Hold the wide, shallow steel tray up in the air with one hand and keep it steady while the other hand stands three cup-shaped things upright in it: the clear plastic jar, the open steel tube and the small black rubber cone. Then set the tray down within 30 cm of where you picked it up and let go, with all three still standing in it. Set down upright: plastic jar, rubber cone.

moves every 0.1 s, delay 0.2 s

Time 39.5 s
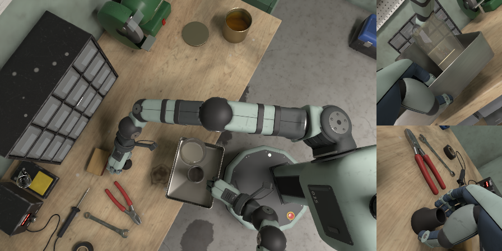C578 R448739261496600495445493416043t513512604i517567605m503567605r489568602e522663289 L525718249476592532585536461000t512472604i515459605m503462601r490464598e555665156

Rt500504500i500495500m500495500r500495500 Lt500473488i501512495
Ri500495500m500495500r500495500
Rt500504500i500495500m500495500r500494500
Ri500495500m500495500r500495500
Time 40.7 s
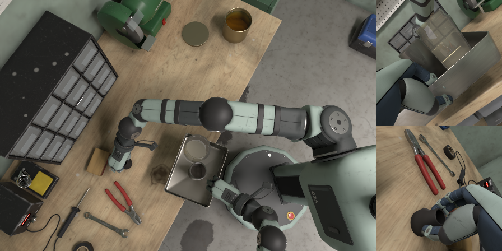C578 R448739261496600495445493416022t513520604i518555605m503554605r489550602e522663289 L525718249476592532585536461000t511472604i519459605m503462601r490463599e555665156

R504466498500499500500i500492498
R506455498
R512450496500497500500t501511498
R520449493500494500500t501511497
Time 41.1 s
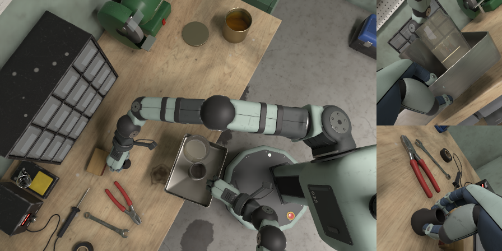C578 R448729261496600494446493416020t513522604i518555606m504553605r489548602e524654288 L525718249476592532585536461000t511472604i519459605m503462601r490463599e555665156

R529454490500491500500i499492498m500496499
R538461488500488500500t501511497 Lt502472487m501507495r501503499
R544469486500486499500t501512497i499491497m500496498
R548477484500484499500t501513496m500496498
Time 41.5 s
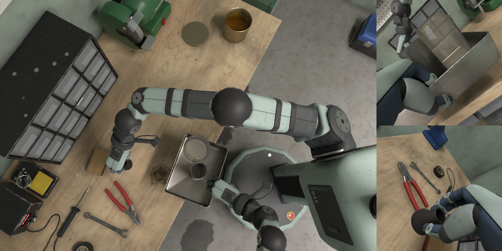C578 R455711259496600494453493412018t513523604i518554606m504553605r489548602e529640287 L525718249476592532585536461000t511472604i519459605m503462601r490463599e555665156

R550481483500483500500t501514496i500490497m500495498r500499500 Li497511495m500505497r501504498
R552483483499482500500
R551484483500482499500t502514496 Lm499503498
R549486484500483499500 Lt502471487i495511495m498500500
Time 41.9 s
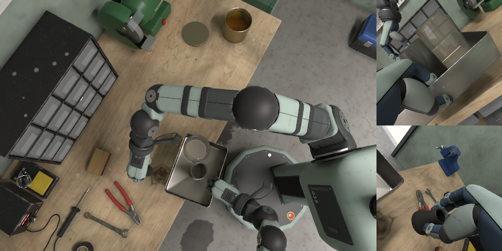C578 R476699252498600493476493403017t512523604i518553605m504552605r489547602e540623281 L525718249476592532585536461000t512473604i521460605m505462602r490463600e555665156

R541495487500487499500e514487493 Lt503471487m499502499r501505497
R527510491500491500500e505497496 Li496510495m501507495
R514515495500495500500e497504496
R505509498 L501497500
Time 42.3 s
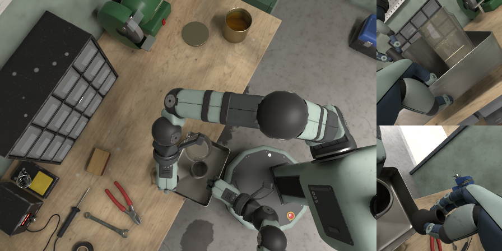C578 R493696247500600493496493400016t513523604i518553605m504552605r489547602e547617277 L525718249476592532585536461000t511472604i518460605m503461602r490463600e555665157

hold
hold
hold
R505507502
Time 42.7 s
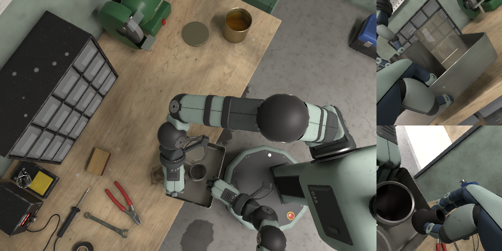C578 R496700246500600493501493400016t513524604i518553605m504552605r489547602e546618276 L525718249476592532585536461000t512473604i518459605m503463601r490465599e555665157

R507515505
R506521504
R504521501
R503517500
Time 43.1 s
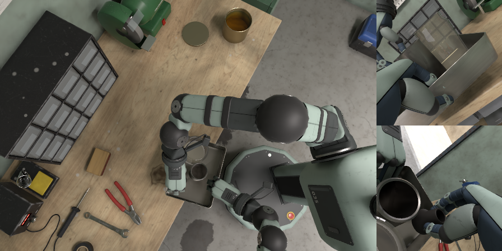C578 R498704247500600492500492400016t513524604i518553605m504552605r489547602e545619275 L525718249476592532585536461000t512473604i518459605m503463601r490465599e555665157

R502513499
R502510499
R502508499
R501504500
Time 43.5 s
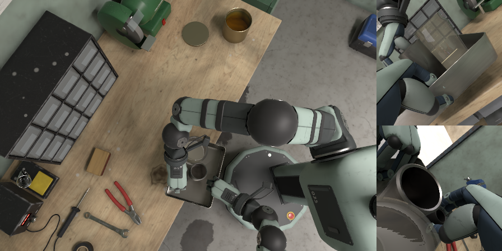C578 R498711248500600492500492400016t513524604i518553605m504552605r489547602e542622274 L525718249476592532585536461000t512473604i518459605m503463601r490465599e555665157

hold
R502499499
Rt503514496i499491497m500496499
R502499499t502510498i499493498m500497499
